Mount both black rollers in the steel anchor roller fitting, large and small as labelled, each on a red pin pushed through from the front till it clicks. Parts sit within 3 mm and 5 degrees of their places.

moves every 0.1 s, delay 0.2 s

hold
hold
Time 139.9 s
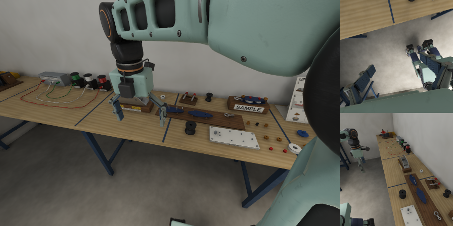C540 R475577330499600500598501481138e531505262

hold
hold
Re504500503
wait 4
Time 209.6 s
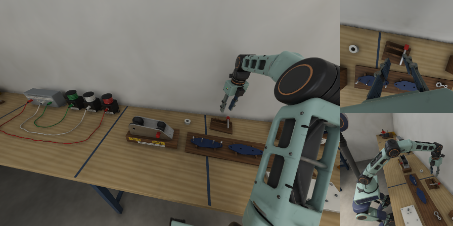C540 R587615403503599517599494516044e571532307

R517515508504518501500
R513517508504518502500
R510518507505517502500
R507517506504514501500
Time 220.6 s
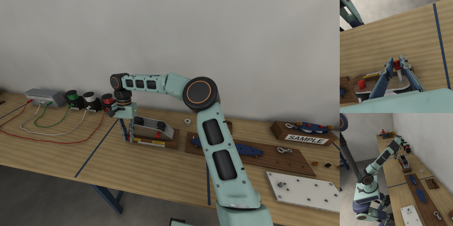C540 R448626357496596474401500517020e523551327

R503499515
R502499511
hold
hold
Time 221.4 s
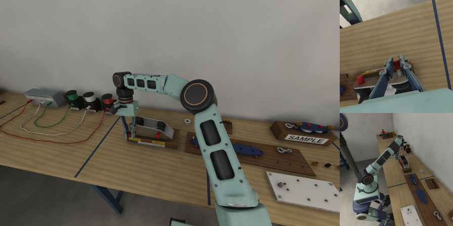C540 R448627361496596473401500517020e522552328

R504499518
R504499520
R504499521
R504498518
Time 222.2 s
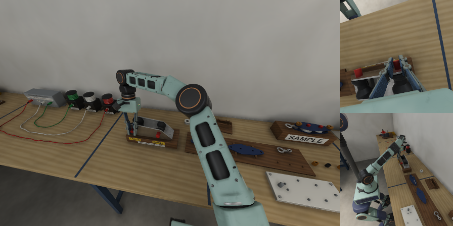C540 R449627367496596473401500517020e519556329

R501499505
R501499502501500500500
R500500500
R500500500500499500500
R500500500500500500516
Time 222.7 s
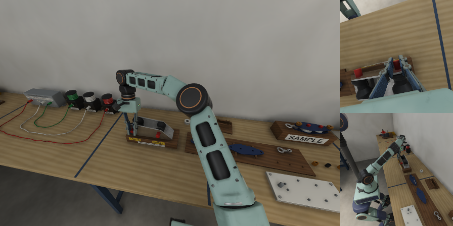C540 R449627367496596473401500517020e519556329

R500500500500500500500
hold
hold
hold
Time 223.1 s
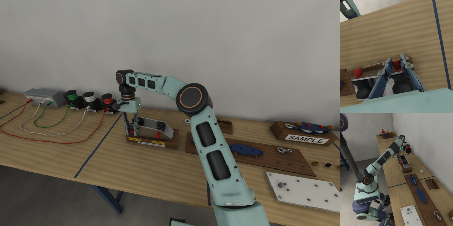C540 R449627367496596474401500516036e519556328

R500498499
R500495498
R499490497
R499486495
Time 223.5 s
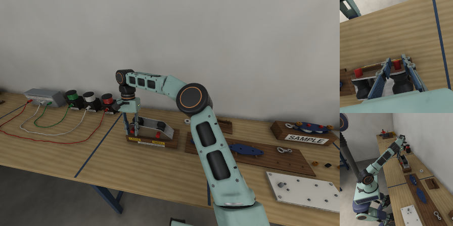C540 R449626366496596473401500516036e519555328

R500481492
R502476489e507488495
R503473485
R504472482499500500524
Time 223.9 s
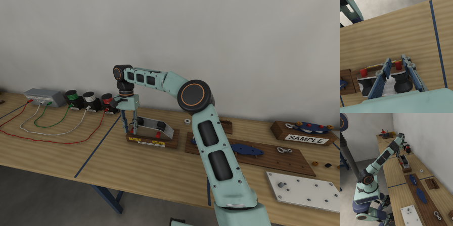C540 R450616362496596474401500516036e521551326

R506472481
R507474481
R507479482
R505484485
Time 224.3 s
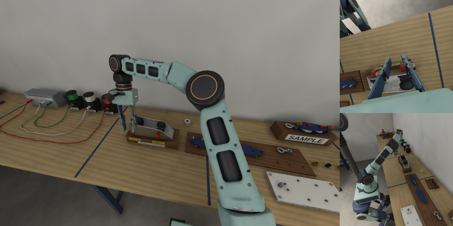C540 R452606355496596473401500516036e526542322

R504489491
R502493495
R501497497
hold
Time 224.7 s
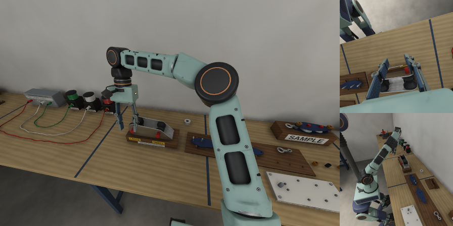C540 R454601350496596473401500516060e529538319

hold
hold
hold
hold
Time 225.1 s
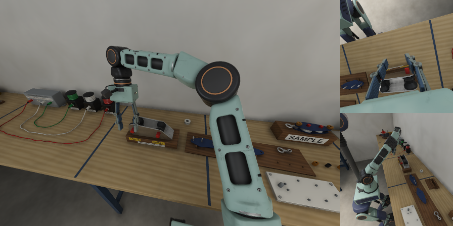C540 R454600350496596473401500516060e529538319

hold
hold
hold
hold
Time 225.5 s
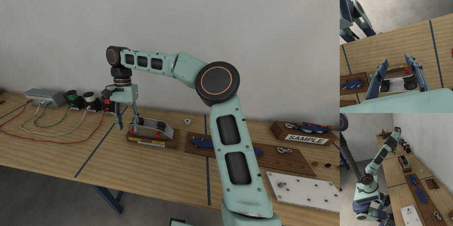C540 R454600350496596473401500516060e529538319

hold
hold
hold
hold
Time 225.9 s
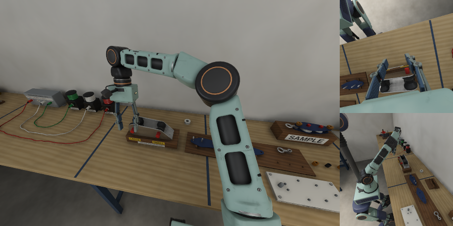C540 R454600350496596473401500516060e529538319

done
